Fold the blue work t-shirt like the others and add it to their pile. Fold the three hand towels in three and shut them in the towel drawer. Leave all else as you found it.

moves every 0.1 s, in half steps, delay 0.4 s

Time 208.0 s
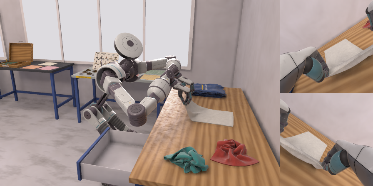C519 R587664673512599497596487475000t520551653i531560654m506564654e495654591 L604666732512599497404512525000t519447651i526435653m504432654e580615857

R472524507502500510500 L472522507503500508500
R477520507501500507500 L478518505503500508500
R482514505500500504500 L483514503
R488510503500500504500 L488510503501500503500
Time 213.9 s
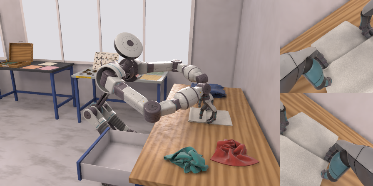C519 R627692663467594509591534477040t521527654i530588655m506588655e522657612 L639692724466594508409466524042t522473653i530411655m506411655e593623835

R507498499 L507498499
R505498498 L507498499
R505498498 L507498499
R505498498 L505498498
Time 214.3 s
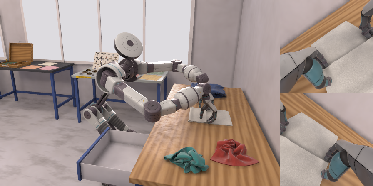C519 R628692663467594509591534477040t521527654i530588655m506588655e522656612 L640692723466594508409466524040t522472653i530412655m506412655e593623834

R507498499 L505498498
R507498499 L507498499
R505498498 L507496499
R505498498 L505496498
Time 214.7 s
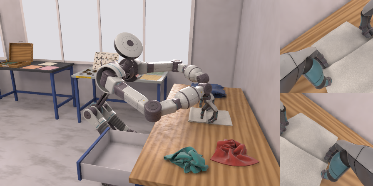C519 R630691663467594509591534477040t521527654i530588655m506588655e523656613 L641692723466594508409465524040t522472653i530412655m506412655e593623834

R505498498 L505498498
hold
hold
hold
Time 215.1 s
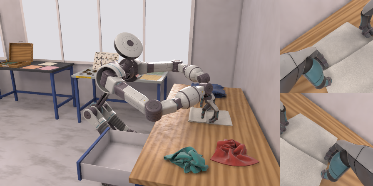C519 R631691662467594509591534477040t521527654i530588655m506588655e524655614 L643691723466594508409465524040t522472653i530412655m506412655e594623833

R503490499499502497500e501490494 L503490499502500496500
R504480500498502495500 L504478497501500494500e499484502
R507466499498500490500 L506466496498500490500e498480504
R510458498497500488500 L510458498498500486500e497482507
R515458496496500485500 L516458499496500485500e497482505
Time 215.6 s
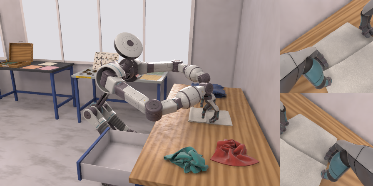C519 R631691662467594509591534477040t521527654i530588655m506588655e525655614 L643691723466594508409465524040t522472653i530412655m506412655e594623833

R524454496497500483500 L527454495496500485500e498482504
R529456498497500483500 L536456495497500483500e499488502
R535458501496500485500 L540460494497500483500e500490500
R536466504495500487500 L544464496496500485500e500490500
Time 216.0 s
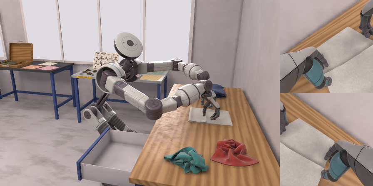C519 R634683662475596507593526475040t521527654i530588655m506588655e524650612 L646683722475597507407474524040t522472653i530412655m506412655e593618834

R536474504497500488500 L543474498497500488500e502494496
R532482502498500490500 L538482498498500490500e503496495
R526488501497500492500 L533486496497500492500e501496494
R521492503497500492500 L528490498499500493500
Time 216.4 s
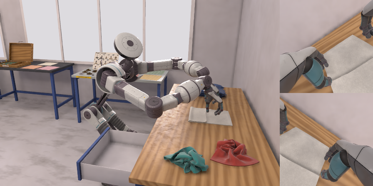C519 R640675661485599504596516475040t521527654i530588655m506588655e526648612 L653675721486599505404485525040t522472653i530412655m506412655e593616834

R514492502 L518492500498500495500
R506504501499500497500 L508504502
hold
hold
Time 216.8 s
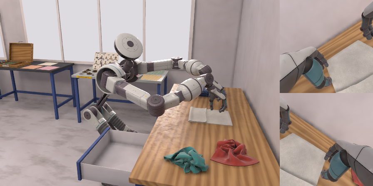C519 R648670661493600502596507475040t521527654i530588655m506588655e529644615 L663669720493600502403493525040t522472653i530412655m506412655e594614832

hold
hold
hold
R510502498t500499500i500501500m500501500 L510502498t500501500i500499500m500499500
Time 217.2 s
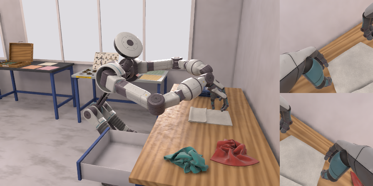C519 R650669662495600501597505475040t521527654i530588655m506588655e529645616 L665669720495600502403495525040t522472653i530412655m506412655e594615832

R520506496 L520506496
R532510493 L530510492
R541514493 L539514492501500498500
R548520492501500498500 L545520493499500497500
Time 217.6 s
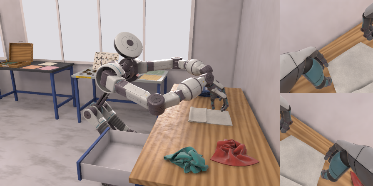C519 R650669662495600501597505475040t521527654i530588655m506588655e529645616 L665669720495600502403495525040t522472653i530412655m506412655e594615832

R549526490 L548528492
R546532491499500497500 L544534492499500497500e507510477
R539536492 L537536491
R530540492 L531538495
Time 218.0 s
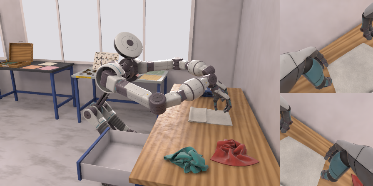C519 R657672660495600501597506475042t521527654i530589655m506589655e533644621 L672672718495600502403495525042t522473653i530411655m506411655e596617827

R525544494499500497500 L523546498
R520544496 L520544496
R515542496 L514542498
R510540498 L509538500
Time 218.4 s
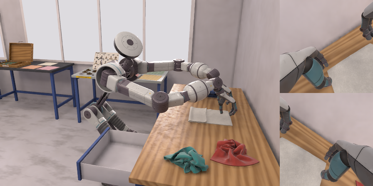C519 R666678658495600501597505475042t521527654i530589655m506589655e537645626 L680678716496600501403496525042t522473653i530411655m506411655e597619822

R504534500e498512499 L507532499e502510496
R503526499 L503526499e501506498
R502516496 L501518498e501506498
R500506500
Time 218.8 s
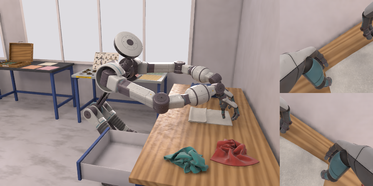C519 R671689657496600501597505475042t521527654i530589655m506589655e538649631 L685688716496600501403496525042t522473653i530411655m506411655e598625819

hold
R500500500
hold
L500502500
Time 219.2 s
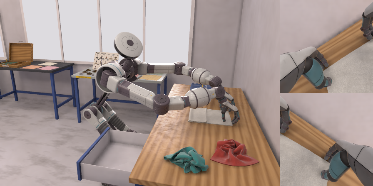C519 R671693657496600501597504475042t521527654i530589655m506589655e538650630 L686693715496600501403496525042t522473653i530411655m506411655e598626818

R500502500 L500504500
R500504500 L499506502
R500506500 L500506500
R500506500 L500506500
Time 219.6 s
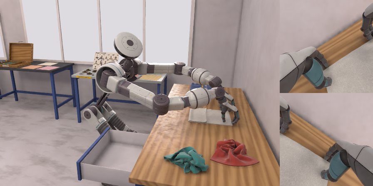C519 R671694657496600501597504475042t521527654i530589655m506589655e538651630 L686693715497600501403496525042t522473653i530411655m506411655e598626818

R500506500 L500506500
R500506500 L500508500
R500508500 L500508500
L500508500
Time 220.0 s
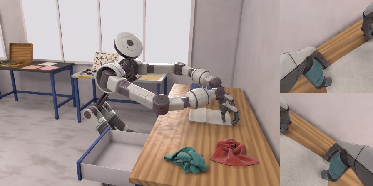C519 R671695657496600501597504475042t521527654i530589655m506589655e538651630 L686695715496600501403496525042t522473653i530411655m506411655e598627818

R500506500
R500508500 L500508500
Ri500501500 Li500500499
R500508500
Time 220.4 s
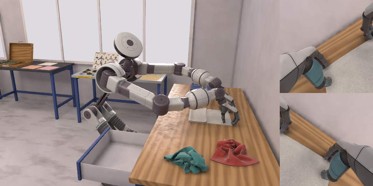C519 R671695657497600501597503475042t521527654i530589655m506589654e538652631 L686696715497600501403497525042t521473653i530411655m506411655e598627818

Rm500501500 L500508500
R500510500 L500508500
L500508500500500500500
R500508500 Li500500501
Lt500501501
hold
L500510500
hold
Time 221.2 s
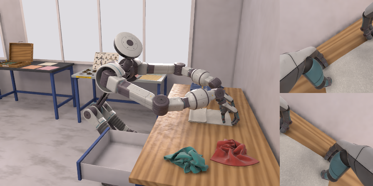C519 R671696657497600501597503475042t521527653i530589655m506589654e538652630 L686696715497600501403497525042t521473653i530411654m506411654e598628818

Rt500503500i500498500m500500501 Lt500497500i500502500m500502500
Rt500506500i500495500m500496501 Lt500494500i500505500m500505500
Ri500495500 Li500506500m500505500
R500510500t500505500i500494500m500495500 L500508500t500493500i500506500m500505500
Rt500505500i500494500m500495500 Lt500493499i500506500m500505500
Rt500505500i500494500m500495500 L502510501t500493499i500506500m500505500
Rt500505500i500494500m500496501 Lt500494500i500506500m500505500
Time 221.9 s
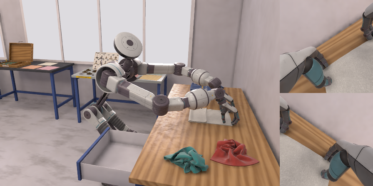C519 R671696657497600501597503475039t521529654i530587655m506589654e538652630 L686696715497600500403497525038t521471654i530412655m506413655e598628818

Rt500506500i500494500m500496501 Lt501495500i500507500m500505500
Rt500506499i500494499m500496500 Lt501495500i500507500m500505500
Rt500507499i500493499m500495500 L502508501t500493500i500507500m500505500
Rt500507499i500494500m500495500 Lt500493499i500507499m500505500
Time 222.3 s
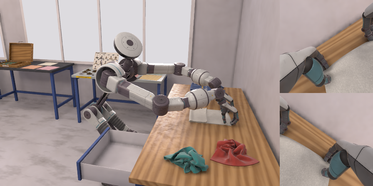C519 R671696657497600501597503475025t521535654i530580655m506581654e538652630 L686696715497600501403497525024t521464653i530420655m506420655e598628818

Rt500503499m500495500 Lt500492499i500508499m500505500
Rt500500499i500495500m500495500 L503510499t500492499i500507499m500506499
Rt500499500i500494500m500495500 Lt501498500i500506500m500506500
Ri500494500m500495500 L502510501t501499499i500507499m500505500
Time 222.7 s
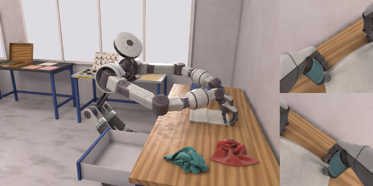C519 R671696657497600501597503475015t521539654i530573654m506576654e538652630 L685696715497600501403497525012t521460654i530429655m506427655e598628818

Ri500493499m500495500 Lm500505500
Rm500495500 L502510501i500504499m500506499
Rm500495500 Lt502484496i499511496m500504497
Rm500495500 Lt503471490i499519492m501507495
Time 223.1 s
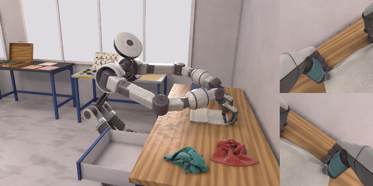C519 R671695657497600501597503475009t521538653i530567655m506569655e538652631 L685696715497600501403497525004t521458654i530434656m506433655e598628818

Rt501510498i499496499m500499499 Lt505461484i498525488m501510493
R501510498500500500500t502524493i499487495m500495497
Rt504535486i498479490m501491494 Lm501509495
Rt504537485i498477489m501490495
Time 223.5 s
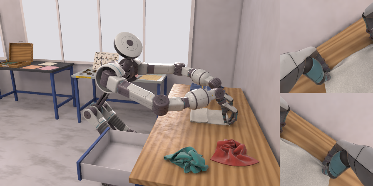C519 R671696657497600501597504475004t521538654i530562655m506563655e538652631 L686696715497600501403497525001t521459654i529438655m505436654e598628818

hold
Rt504527488 Lm501510495
Rt505527488m501493497
hold
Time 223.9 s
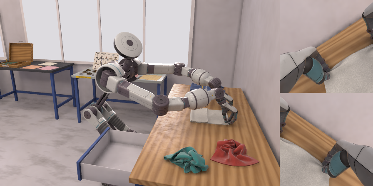C519 R671696657497600501597503475000t522547652i531558654m506560652e538652631 L685696715497600501403497525000t521457653i530437655m505437653e598628818

L502510501
Rt505528487
hold
hold
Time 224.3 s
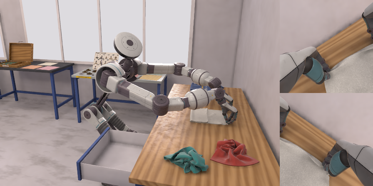C519 R671696657497600501597503475000t520550651i530559654m507558652e538652631 L686696715497600501403497525000t521457653i530437655m505437654e598628818

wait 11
R500506496 L502504501
R498498495 L500498500
R497490496500500500500 L499488502501500498500
R495480497499500497500 L496478503t505463484
R491472500 L494468504499500497500
R488466501499500497500 L489464504499500497500
R483460503500500496500 L484462506500500496500
